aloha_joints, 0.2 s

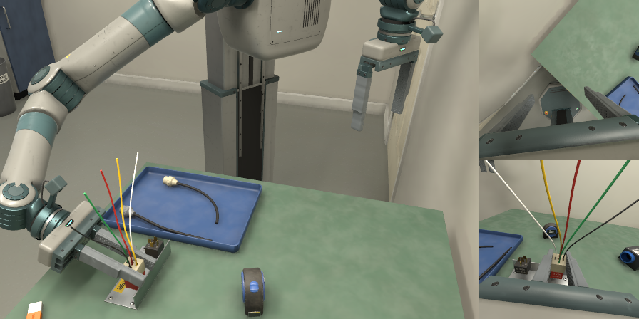R joints 141 132 -144 86 131 -62 -93, 390 -601 66, 74 56 -37, 60 -80 0, 30. L joints 127 -1 -127 116 -63 45 -87, 439 -47 230, 0 0 -100, 0 -100 0, 128. Torso joints 759. Camera 904 -774 618, -68 51 -53, 60 80 0
[2.216, -0.026, -2.216, 2.024, -1.093, 0.788, -1.515, 1.00, 2.461, 2.297, -2.517, 1.494, 2.289, -1.075, -1.619, 0.23, 0.759]

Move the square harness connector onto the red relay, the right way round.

[2.213, -0.028, -2.211, 2.013, -1.085, 0.798, -1.523, 1.00, 2.489, 2.304, -2.554, 1.457, 2.276, -1.079, -1.640, 0.00, 0.758]
